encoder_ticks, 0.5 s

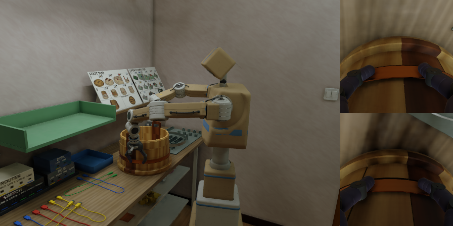R joints 92 15 -119 57 -54 28 -45, 500 -180 91, -2 28 -96, -100 -7 0, 60, tips 0 -39 146, 0 38 147. L joints 91 17 -112 64 -57 20 -38, 487 156 91, 0 -28 -96, 100 0 0, 60, tips 0 39 146, 0 -38 147. Torso joints 545. Base. Camera 56 1449 716, 18 -96 -24, -98 -19 2
3100,2224,694,2696,1429,2371,1536,60,0,-39,146,0,38,147,3083,2239,772,2771,1401,2278,1615,60,0,39,146,0,-38,147,545,0,0,2048

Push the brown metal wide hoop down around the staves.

3086,2215,696,2683,1442,2371,1537,46,0,-37,146,0,33,147,3070,2228,771,2754,1415,2280,1613,44,0,35,146,0,-30,146,545,0,0,2048
